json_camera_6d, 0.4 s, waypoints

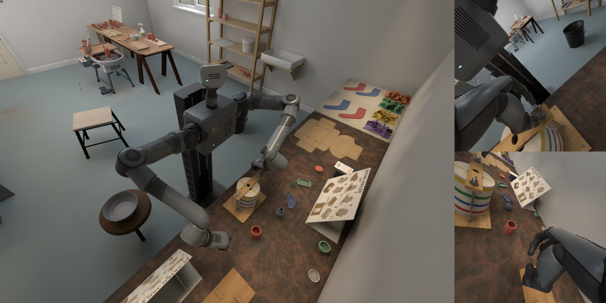R -32 421 865, -3 68 73, 100 -4 7, 7, tips 17 30 108, 25 63 109, 6 44 75, -13 40 66. L 185 120 1121, -4 70 71, 65 56 -51, 12, tips 17 -27 123, 25 -66 125, 6 -44 75, -13 -40 66. Base. Camera 1859, 4 -69 -72
{"right": {"position": [-0.032, 0.421, 0.865], "rotation": [-0.080, -0.728, 0.681, 0.996, -0.040, 0.074], "gripper": 0.007, "thumb": [0.017, 0.030, 0.108], "index": [0.025, 0.063, 0.109], "middle": [0.006, 0.044, 0.075], "ring": [-0.013, 0.040, 0.066]}, "left": {"position": [0.185, 0.120, 1.121], "rotation": [0.756, -0.446, 0.479, 0.653, 0.556, -0.514], "gripper": 0.012, "thumb": [0.017, -0.027, 0.123], "index": [0.025, -0.066, 0.125], "middle": [0.006, -0.044, 0.075], "ring": [-0.013, -0.040, 0.066]}, "base": [0.000, 0.000, 0.000]}

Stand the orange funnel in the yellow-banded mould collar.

{"right": {"position": [-0.032, 0.421, 0.865], "rotation": [-0.080, -0.728, 0.681, 0.996, -0.040, 0.074], "gripper": 0.007, "thumb": [0.017, 0.030, 0.108], "index": [0.026, 0.063, 0.109], "middle": [0.006, 0.044, 0.075], "ring": [-0.013, 0.040, 0.066]}, "left": {"position": [0.185, 0.115, 1.116], "rotation": [0.756, -0.446, 0.479, 0.653, 0.558, -0.512], "gripper": 0.012, "thumb": [0.017, -0.027, 0.123], "index": [0.025, -0.066, 0.125], "middle": [0.006, -0.044, 0.074], "ring": [-0.013, -0.040, 0.066]}, "base": [0.000, 0.000, 0.000]}
